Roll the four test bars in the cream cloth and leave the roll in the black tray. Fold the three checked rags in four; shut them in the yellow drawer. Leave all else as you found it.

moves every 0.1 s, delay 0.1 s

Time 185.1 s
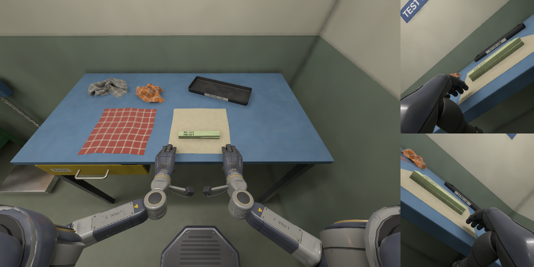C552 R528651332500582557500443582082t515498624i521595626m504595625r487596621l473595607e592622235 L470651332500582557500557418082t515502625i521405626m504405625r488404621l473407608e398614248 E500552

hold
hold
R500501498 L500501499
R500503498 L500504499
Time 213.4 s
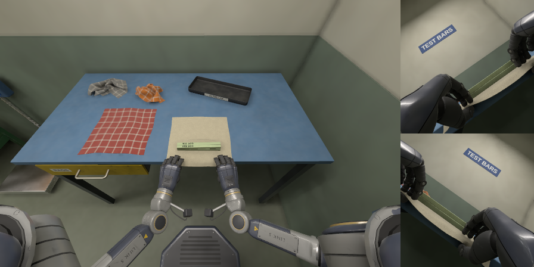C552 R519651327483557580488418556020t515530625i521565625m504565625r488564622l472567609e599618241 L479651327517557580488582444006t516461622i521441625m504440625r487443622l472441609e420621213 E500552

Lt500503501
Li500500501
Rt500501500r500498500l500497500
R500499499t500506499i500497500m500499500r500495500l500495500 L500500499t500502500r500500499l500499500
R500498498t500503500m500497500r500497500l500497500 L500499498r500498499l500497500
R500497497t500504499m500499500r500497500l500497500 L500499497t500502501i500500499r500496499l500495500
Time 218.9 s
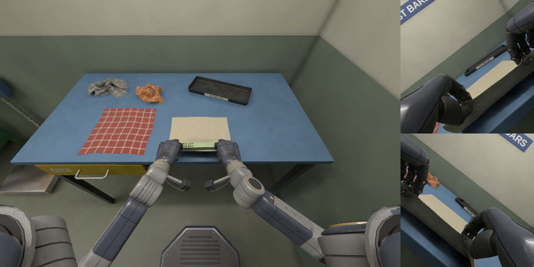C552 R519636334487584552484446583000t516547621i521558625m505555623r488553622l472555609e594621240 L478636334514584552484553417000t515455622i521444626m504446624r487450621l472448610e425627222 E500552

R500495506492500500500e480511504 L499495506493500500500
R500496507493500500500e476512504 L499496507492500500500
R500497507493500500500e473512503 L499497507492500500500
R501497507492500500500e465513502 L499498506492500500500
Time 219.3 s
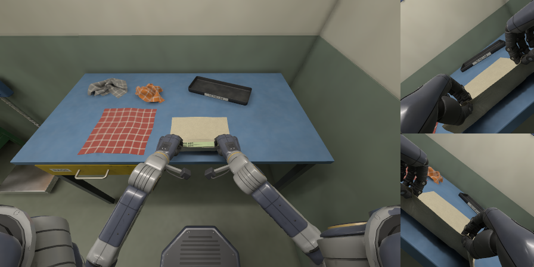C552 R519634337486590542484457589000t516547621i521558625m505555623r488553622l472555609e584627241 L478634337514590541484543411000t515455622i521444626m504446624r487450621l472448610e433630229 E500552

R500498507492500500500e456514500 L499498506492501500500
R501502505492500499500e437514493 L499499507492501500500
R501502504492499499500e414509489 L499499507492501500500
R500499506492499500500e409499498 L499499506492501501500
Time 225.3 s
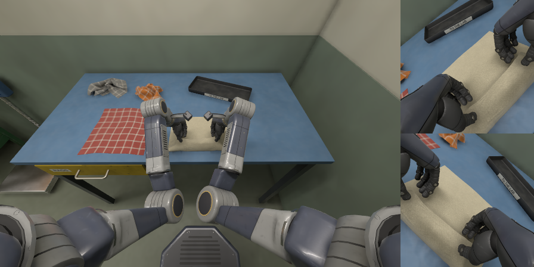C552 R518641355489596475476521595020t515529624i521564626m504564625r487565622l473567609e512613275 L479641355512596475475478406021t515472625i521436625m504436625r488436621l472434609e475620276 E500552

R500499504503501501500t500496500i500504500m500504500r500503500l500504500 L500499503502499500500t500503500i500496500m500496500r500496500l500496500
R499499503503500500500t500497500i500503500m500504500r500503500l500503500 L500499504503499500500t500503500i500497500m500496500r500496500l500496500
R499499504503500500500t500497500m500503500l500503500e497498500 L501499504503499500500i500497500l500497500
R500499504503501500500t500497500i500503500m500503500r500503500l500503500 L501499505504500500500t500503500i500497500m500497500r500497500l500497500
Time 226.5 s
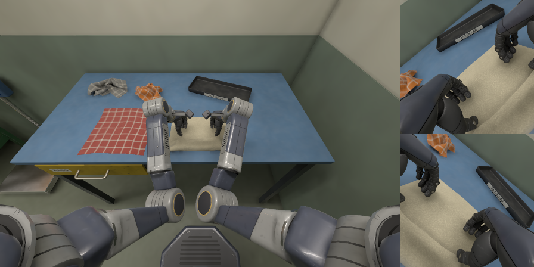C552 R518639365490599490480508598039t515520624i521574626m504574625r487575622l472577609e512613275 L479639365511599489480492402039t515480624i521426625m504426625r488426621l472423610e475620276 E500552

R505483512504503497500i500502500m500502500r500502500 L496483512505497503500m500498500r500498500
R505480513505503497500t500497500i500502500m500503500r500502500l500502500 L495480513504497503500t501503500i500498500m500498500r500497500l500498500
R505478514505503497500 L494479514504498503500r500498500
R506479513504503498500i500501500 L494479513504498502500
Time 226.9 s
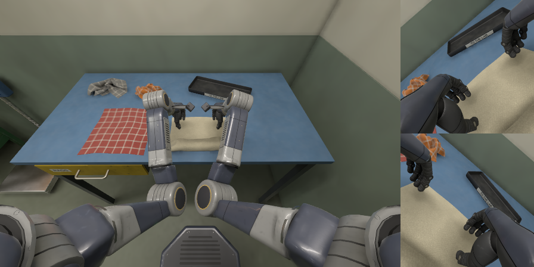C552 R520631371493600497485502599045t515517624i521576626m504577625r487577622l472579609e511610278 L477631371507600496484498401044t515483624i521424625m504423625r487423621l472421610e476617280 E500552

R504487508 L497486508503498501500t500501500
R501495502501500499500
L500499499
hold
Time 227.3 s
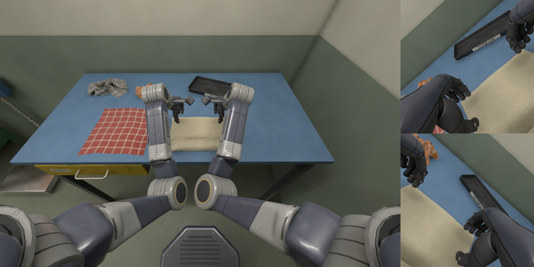C552 R521626374495600500486499599046t515516624i521577626m504578625r487577622l472579609e511607281 L476627374506600500486500401046t515484624i521423625m504423625r487422621l472420610e477615283 E500552

hold
hold
R504513510500501500500t501503500i500498500m500499500r500499500l500499500 L499512510500499501500t500497500i500501500m500501500r500502500l500502500
R508525522500502499500t501508499i500496499m500498499r500497500l500496500 L497525521501499502500t500492499i500504499m500502499r500504500l500504500
R510528524501502498500t500502500i500499500m500499500e508497511 L497528524501498503500t500498500i500501500m500501500
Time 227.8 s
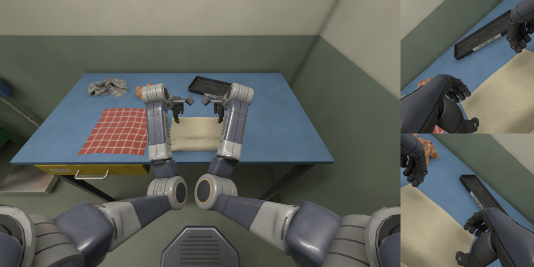C552 R522629377495600500487499599045t515517624i521577626m504577625r487577622l472579609e512608282 L475629376505600500487501401045t515483624i521423625m504423625r487423621l472421610e477615284 E500552

R508524521501502498500t500507500i500496500m500498500r500496500l500496500 L497524521501498503500t500494500i500504500m500502500r500504500l500504500
R505520515501503498500t500501501i500498501m500498501 L498520515501498502500t500499501i500502501m500503501l500502500
R503516509501503498500i500497500m500495500 L499517509502498502500t500496500i500502500m500501500
R501513504t500506499i500496499m500497500 L500513504t501488498i500506499m500504499
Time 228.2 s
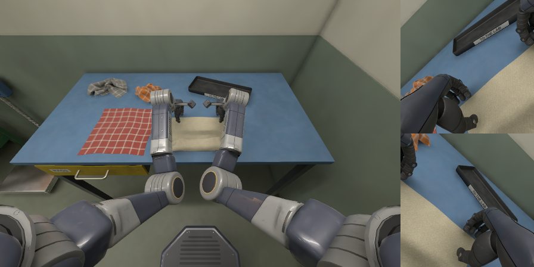C552 R525640386498600501491499600035t515524624i521573626m504575625r487573622l472574609e515607286 L474640385501600500489500401036t515477624i521427625m504426625r488428621l472426610e474614286 E500552

R501511501t500499500i500499500m500498500 L500512501t500501500i500501500m500502500
R501510500501500500500m500499500 L500510500500499500500
R500509500 L500509500t499507501
R500507500 L500506500
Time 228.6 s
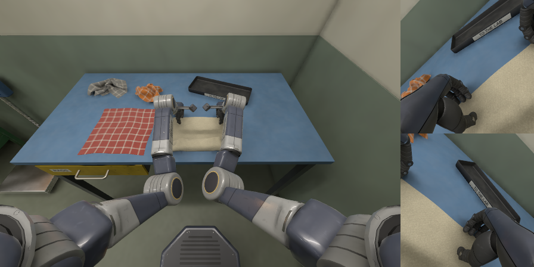C552 R526646387499600501492499600033t515524624i521571626m504572625r487572622l472574609e516608286 L474646387500600501491501400031t515475624i521429625m504428625r488428621l472426610e474615286 E500552

R500504499 L500504500
R500504499
hold
hold
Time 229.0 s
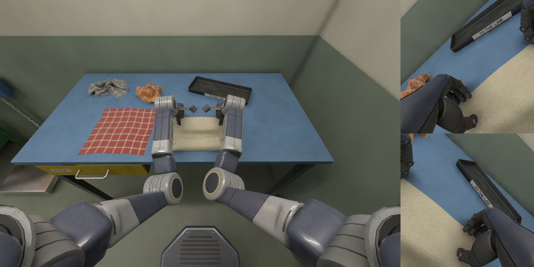C552 R526647388499600502492498600034t515522624i521571626m504571625r487572622l472574609e517608287 L474647388500600502491502400034t515477624i521429626m504428625r488428621l472426610e473615287 E500552

hold
R500503499i500498500r500497500l500497500 Li500501500r500503500l501503500
Rt501508499i500495499m500498500r500493500l500493500 L500503499t501492499i500505499m500502499r500506500l501507500
Rt501516497i500491498m500496499 Lt501484497i500509498m500505499r500506500
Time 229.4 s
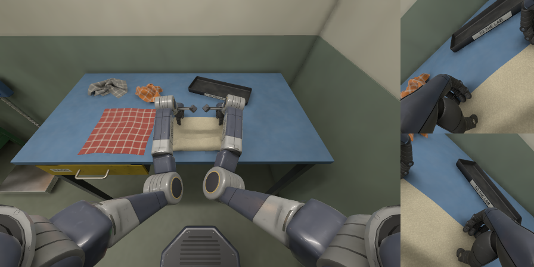C552 R526647389499600501492499600034t515522624i521570626m504571625r487571622l472572609e517608287 L474647389500600502491502400034t515478624i521429625m504429625r488430621l472427610e473614287 E500552

R500502499t502522494i500489497m500494498 Lt502478494i499511497m500506498
Rt501518495i500491498m500494499r500497500l500497500 Lt501483495i499509498m500506499r500503500l500503500
Ri500493499m500495500r500496500l500497500 L499501498t501490497i500506499m500505500r500503500l500503500
Rt500505499i500495499m500496500r500496500l501496500 L499500497t500495499i500504500m500504500r500504500l500504500
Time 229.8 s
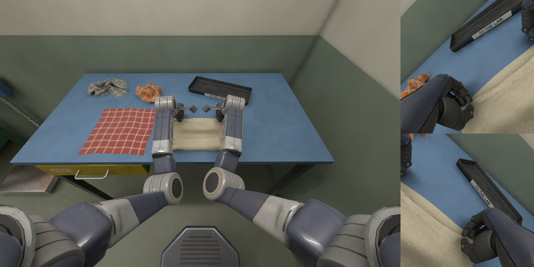C552 R526648388499600501492498600003t517544619i521558623m504564623r487564622l472566609e517608286 L474648388500600502491502400004t517457619i520441623m504436623r488435621l473434610e473614286 E500552

Rt500502500m500497500r500496500l501496500 Li500503500m500503500r500504500l500504500
Rt500498501i500499500r500496500l500496500 Lt500501501i500502500r500504500l500504500
Rt499496502m500499501l500497500 Lt499502501r500503500
Rt499496502i500499501r500497500l500497500 Lt499503502i500501500m500500501r500503500l500503500
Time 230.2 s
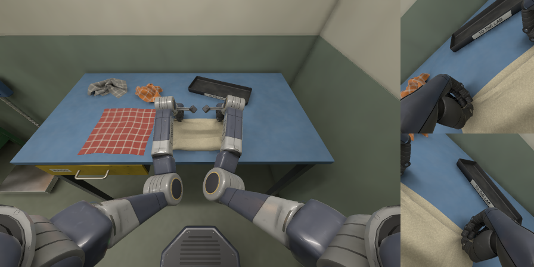C552 R526648388499600502492498600000t516543620i521557623m504561623r487559622l472561609e517609286 L474648388500600502491502400001t517456620i521442623m504440623r488440621l473439610e473615286 E500552

Rt500499501 Lt500500501i500502500m500501501
Rt501507498i499495499m500497500r500498500l500498500 Lt501493498i500505499m500503500
Rt501510497i499494498m500496499r500498500 Lt501490496i500506498m500504499r500502500l500501500
Rt501510496i500493498m500496499l500498500 Lt501490496i499507498m500504499l500502500
Rt501510496m500497499r500498500 Lt501490496r500502500
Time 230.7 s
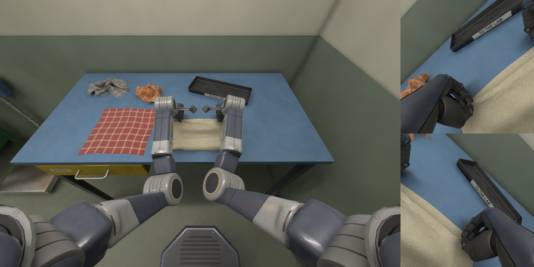C552 R526648388499600502492498600000t516544621i520555624m504558624r487556622l472558609e517609286 L474648388500600502491502400000t516457621i521444624m504442624r488443621l473441610e473615286 E500552

Ri500492497l500498500 Lt501490496
Rm500498500r500498500 Lt502489496i500508498m500501500r500502500l500501500
Rt502508497i499492497m500498500l500498500 Lm500501500l500501500
Lt502488495i500509497m500502500l500502500
Ri499491497r500499500 Lr500501500
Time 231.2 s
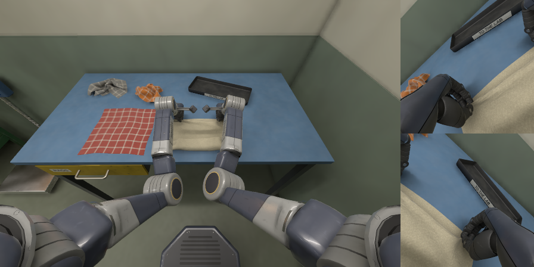C552 R526648388499600502492498600000t515547620i521555624m504554623r487553622l472555609e517608286 L474647388500600502491502400000t515457621i521444624m504445623r488446622l472443610e473615286 E500552

Rt502508497m500498500r500499500l500499500 Lt502488495i499510497r500501500
Rt502509497
Rr500499500l500499500 Lt502487495m500502500r500501500l500501500
Rt502510496i499490496m500498499r500498500l500499500 Lr500501500
Rm500497499l500498500 Li500510496l500501500
Lt502486494i499511496m500502499r500501500l500501500
Ri499489496 Li499511496r500501500
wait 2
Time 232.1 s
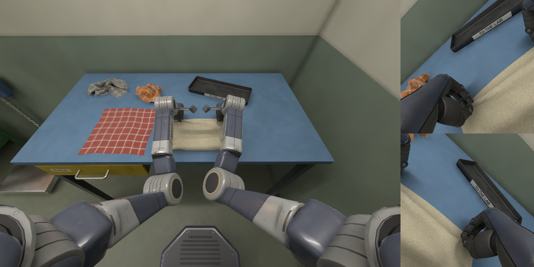C552 R526647388499600502492498600000t515547621i521554625m504552623r487551622l472552609e517608286 L474647388500600502491502400000t515456622i521444625m504447624r488449622l472446610e473615286 E500552

R501497498t502511495r500499500 L500498498
R501493496 L500493496
R500490495 L500490496l500501500
R500488495 L500488495e505498501
R500488495 L501488495
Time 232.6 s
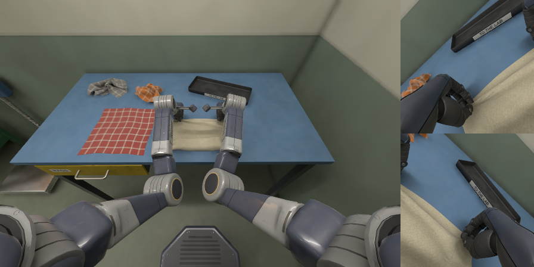C552 R526645387499600501492499600000t514548620i521554625m504553624r487550622l472552609e516608285 L473645387500600501491501400000t515456622i521444625m504447624r488449622l472447610e474615285 E500552

R500489496t501494504i500496500m500498501r500497500l501497500 L501489495
R500489496 L500489496
R500490496t501496503i500495500m500497501 L500490496
R500494497t501500501m500500501r500503500l500501500
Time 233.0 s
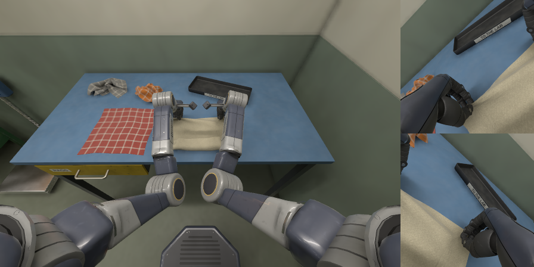C552 R526640385499600501492498600000t514545623i521554626m504552625r487548622l473550609e515608285 L474640385500600502491502400000t515456622i521444625m504447624r488449622l472447610e475614285 E500552

Rt501502499i500495498m500499499l500504500
Rt501502499m500499499
Rm500498499l500502500
Rt501503500i499495499
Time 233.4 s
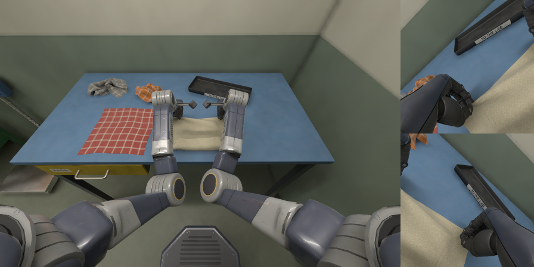C552 R526639385499600501492498600000t515544624i521553626m504551625r487550622l473552609e515608285 L474639385500600502491502400000t515456622i521444625m504447624r488449622l472447610e476614285 E500552

R500499499t501501500i499496499m500499500r500501500l500501500
Rt501497500i499500499m500503500r500504500l500504500
Rt500493500i500503499m500506500r500506500l500505500
Rt500493500i500505500m500506500r500506500l500506500
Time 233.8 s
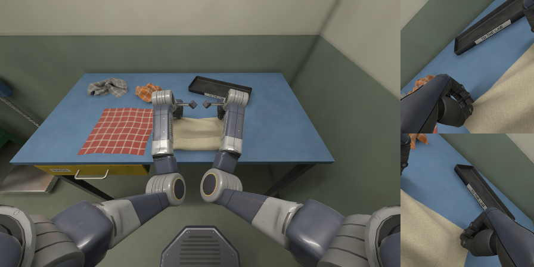C552 R526639385499600501492499600000t514542624i521551626m504551625r487552622l473554609e515608285 L474639385500600502491502400000t515456622i521444625m504447624r488449622l472447610e476614285 E500552

Rt501496500i500507500
Ri500503500l500502500
hold
Rt500498500i500501499m500502500r500502500l500501500
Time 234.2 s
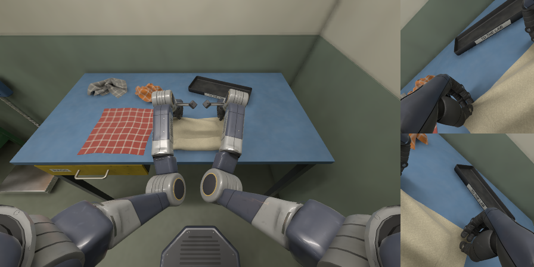C552 R526639385499600501492498600006t515537624i521557626m504557625r487558622l473560609e515608285 L474639385500600502491502400000t515456622i521444625m504447624r488449622l472447610e476614285 E500552

R500500499t500497501i500503500m500503500r500503500l500503500
Ri500502500m500502500r500502500l500502500
R500500499t500496500i500505500m500504500r500504500l500505500
R500500499t500499500i500501500m500501500r500501500l500501500
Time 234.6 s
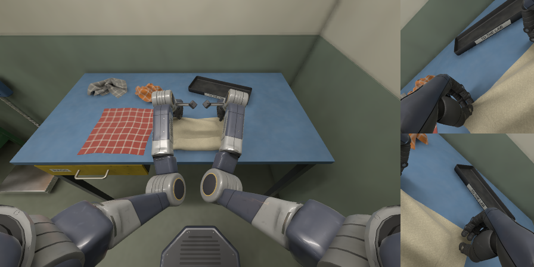C552 R526639385499600501492498600011t515534625i521559625m504559625r487560622l473562609e515608285 L474639385500600502491502400000t515456622i521444625m504447624r488449622l472447610e476614285 E500552

R500501499t500494500i500506500m500506500r500506500l500505500
R499501499t500499500i500501500m500501500r500501500l500501500
R499501499t500493500i500507500m500507500r500507500l500507500
R500501499t500499500i500501500m500501500r500501500l500501500
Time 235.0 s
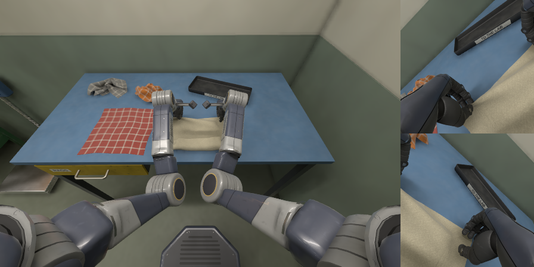C552 R525640385499600501492498600019t515530625i521564625m504564625r487564622l472566609e515608285 L474639385500600502491502400000t515456622i521444625m504447624r488449622l472447610e475614285 E500552

R500501499t500493500i500507500m500507500r500507500l500507500
R500501500t500499500i500501500m500501500r501500500l500501500
R500502500t500492500i500508500m500508500r500507500l500508500
Rt500499500i500501500m500501500r500501500l500500499
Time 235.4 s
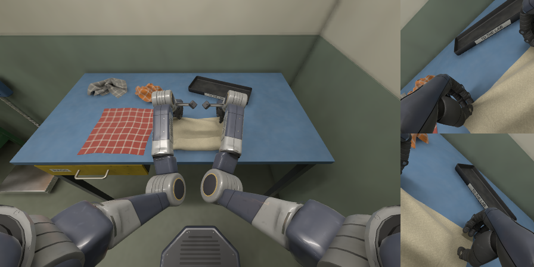C552 R525640385499600501492499600029t515525625i521569625m504569625r488569622l472572610e515608285 L474639385500600502491502400000t515456622i521444625m504447624r488449622l472447610e476614285 E500552

R500502499t500492500i500508500m500508500r500508500l500507500
R500502498t501499500i501500500m501500500r500501500l500501500
R500502498t501492500i500508500m500508500r500508500l501507500
R500502499l500506500
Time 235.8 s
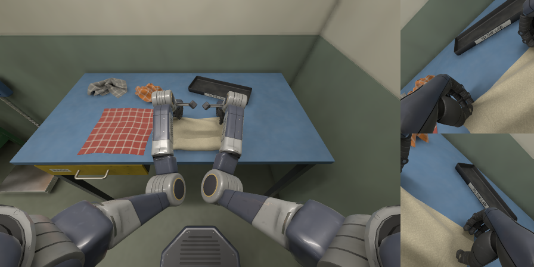C552 R525642385499600501492498600040t515520625i521574626m504574625r487575622l472577609e516608285 L474639385500600502491502400000t515456622i521444625m504447624r488449622l472447610e476614285 E500552

R500504499
R500505499
R500505499
R500506499
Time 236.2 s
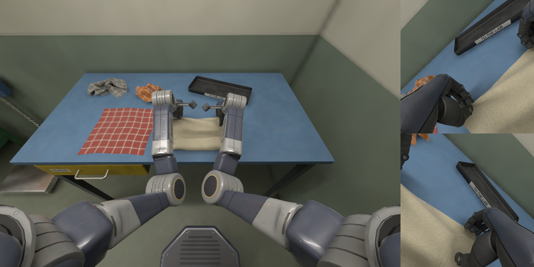C552 R525644385499600501492499600052t515514625i521580625m504580625r487581622l472583610e516609284 L474639385500600502491502400000t515456622i521444625m504447624r488449622l472447610e476614285 E500552

R500508499
R500508499
R500506499
hold
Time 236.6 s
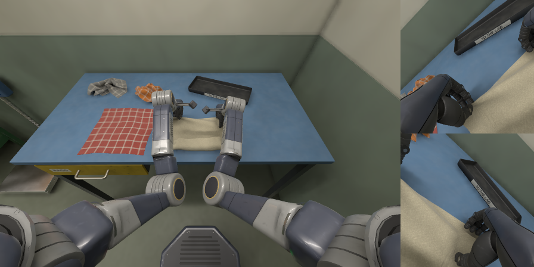C552 R525647385499600502492498600052t515514625i521580625m504580625r487581622l472583610e517610284 L474639385500600502491502400000t515456622i521444625m504447624r488449622l472447610e476614285 E500552

R500502498500500499500
hold
Rt500502500i500498500m500498500r500498500
R501502499501500500500t500505500m500499500r500494500l500494500
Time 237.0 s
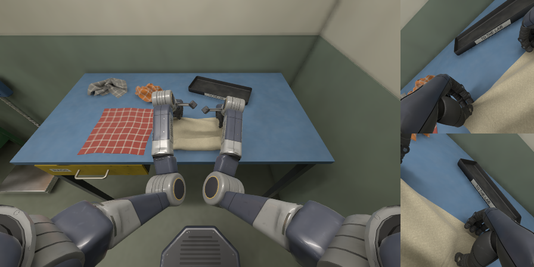C552 R525647385500600501492499600052t515514625i521580625m504580625r487581622l472583610e517610284 L474639385500600502491502400000t515456622i521444625m504447624r488449622l472447610e476614285 E500552

Rt500510499i500496500m500498500
R500503498502500500500t501516498i500494499m500497499
Rt501519497i500491499m500495499r500498500l500498500
Rt501516497i500492499m500494499r500497500l500497500
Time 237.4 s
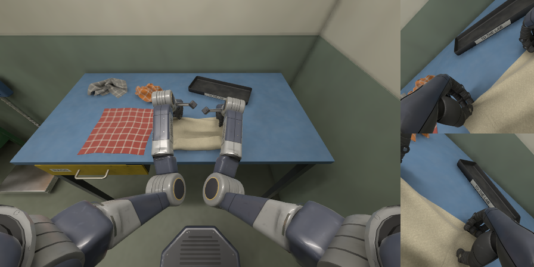C552 R525647385500600503492497600037t515524623i521575625m504577625r487575622l472577610e517611283 L474639385500600502491502400000t515456622i521444625m504447624r488449622l472447610e476614286 E500552

Rt500511497i500493499m500494499r500495500l500495500
Rt500507498i500495499m500494499r500494500l500494500
Rt500503500i500496500m500496500r500495500l501495500
R501500498501500500500t500503500i500496500m500496500r500496500l501496500
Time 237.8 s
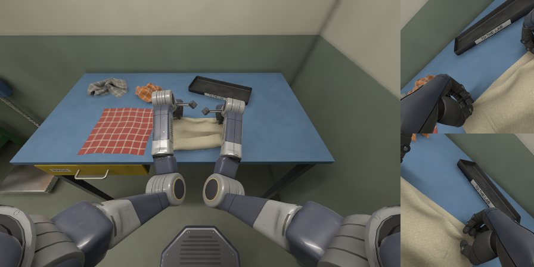C552 R525647385500600504492496600015t516538620i521566624m504570624r487569622l472571610e517611282 L474639385500600501491501400000t515456622i521444625m504447624r488449622l472447610e476614285 E500552

Rr500497500l500497500
R500500499501500500500t500504499i500496499m500496500r500497500l500497500
R500500499t500502500i500497500r500497500l500497500
Rt500499501i500499500l500497500 L500499499
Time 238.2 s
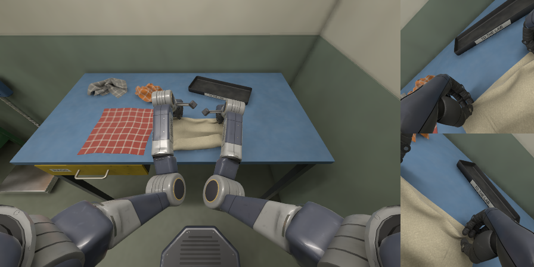C552 R525647385500600505492495600007t516541620i521562623m504566624r487565622l472567610e517612282 L474639385500600502491502400000t515456622i521444625m504447624r488449622l472447610e476614285 E500552

Rt499496502i500501501m500500501r500497500l500497500
Rt499494502i500502501
Rt499494502i500502501r500498500l500498500
hold
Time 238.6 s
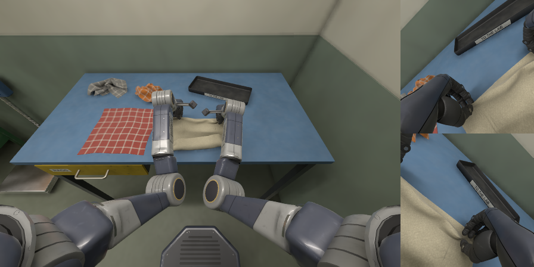C552 R525647385500600505492495600010t516538622i521563624m504565625r487562622l472564610e517612282 L474639385500600502491502400000t515456622i521444625m504447624r488449622l472447610e476614285 E500552

Rt500495502i500502501r500499500
Rt500495502
Ri500501500
Rr500499500l500499500
Rt500495501r500500499l500500499
R500502498501500500500i500499500r500502500l500503500
Rt500499501r500501500l500501500
R500502498501499500500t500506499i500496499m500498500
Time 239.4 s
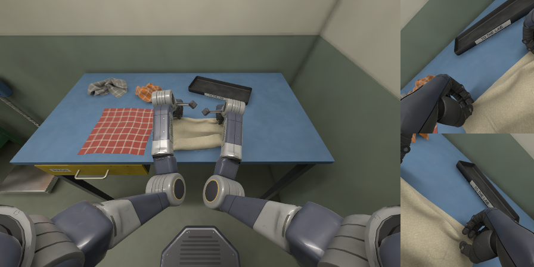C552 R525647385500600506492494600014t516536623i521565625m504565625r487561621l472563609e517612282 L474639385500600502491502400000t515456622i521444625m504447624r488449622l472447610e476614285 E500552

R500502498501499500500t501511496i500493498m500497499r500499500
R500502499501500500500t501512496i500493498m500496499r500498500l500498500
hold
R500500499502500500500
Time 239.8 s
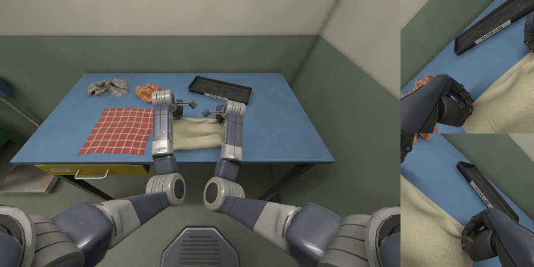C552 R525647385500600507492493599000t516545620i521558624m504562624r487560622l472563609e517613281 L474639385500600502491502400000t515456622i521444625m504447624r488449622l472447610e476614286 E500552

Rt500505498i500496499m500498500r500499500l500499500
hold
Rr500499500l500499500
Rr500499500
